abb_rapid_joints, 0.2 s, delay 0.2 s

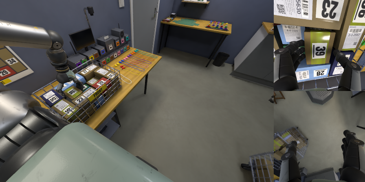R joints 165 38 -141 108 -84 51 75, 441 -304 394, -1 0 -100, 48 88 0, 126, tips 0 -75 145, 23 74 147, 0 74 147, -23 74 147. L joints 5 121 -31 109 -68 24 97, 284 600 144, -19 2 -98, -98 7 19, 81, tips 0 50 145, 23 -49 147, 0 -49 147, -23 -49 147. Torso joints 691. Base. Head 29 49. Camera 124 39 615, 58 32 -75, 48 -88 0
T_ROB_R: MoveAbsJ [164.6,38.4,-140.9,108.1,-83.5,50.6,75.3], vmax, fine, tool0;
T_ROB_R: g_MoveTo 126.1;
T_ROB_R: Set_thumb [0.0,-75.3,145.1];
T_ROB_R: Set_index [23.0,73.7,146.7];
T_ROB_R: Set_middle [0.0,73.7,146.7];
T_ROB_R: Set_ring [-23.0,73.7,146.7];
T_ROB_L: MoveAbsJ [5.2,121.5,-30.8,108.6,-68.5,23.7,96.7], vmax, fine, tool0;
T_ROB_L: g_MoveTo 81.2;
T_ROB_L: Set_thumb [0.0,50.2,145.2];
T_ROB_L: Set_index [23.0,-48.9,146.7];
T_ROB_L: Set_middle [0.0,-48.7,146.8];
T_ROB_L: Set_ring [-23.0,-48.5,146.5];
Set_torso [690.8];
Set_base [0.0,0.0,0.0];
Set_head [28.6,48.7];

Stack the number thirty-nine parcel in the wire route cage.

T_ROB_R: MoveAbsJ [164.6,38.6,-140.9,108.2,-83.5,50.5,75.4], vmax, fine, tool0;
T_ROB_R: Set_index [23.0,73.6,146.8];
T_ROB_R: Set_middle [0.0,73.6,146.8];
T_ROB_R: Set_ring [-23.0,73.6,146.8];
T_ROB_L: MoveAbsJ [6.5,122.1,-32.7,109.6,-67.6,23.7,96.8], vmax, fine, tool0;
T_ROB_L: g_MoveTo 81.5;
T_ROB_L: Set_thumb [0.0,50.6,145.2];
T_ROB_L: Set_index [23.0,-48.7,146.7];
T_ROB_L: Set_middle [0.0,-48.6,146.8];
Set_torso [691.7];
Set_base [0.0,-0.1,0.0];
